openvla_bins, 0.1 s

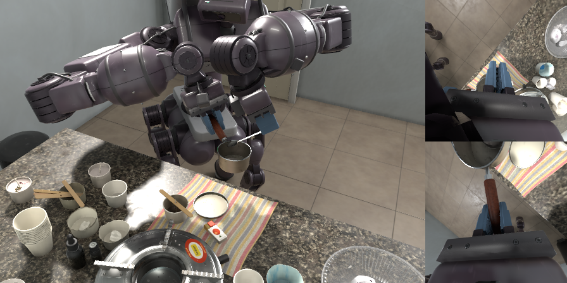R 6 -37 878, 35 87 34, -90 41 -12, 16. L 116 -36 758, 45 71 55, 9 58 -81, 5. Camera 631, 0 -81 -59

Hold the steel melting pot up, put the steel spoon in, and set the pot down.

128 128 128 128 128 128 0 126 132 131 127 127 126 0
